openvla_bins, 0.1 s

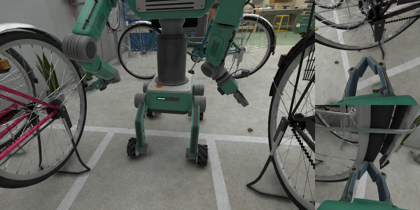R -458 -101 1051, -89 34 31, 12 -48 87, 0. L 379 -7 703, 68 72 10, -36 45 -82, 0. Base. Camera 724, -3 -88 -47

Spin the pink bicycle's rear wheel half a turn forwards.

128 123 125 129 127 130 0 128 128 128 128 128 128 1 128 128 128
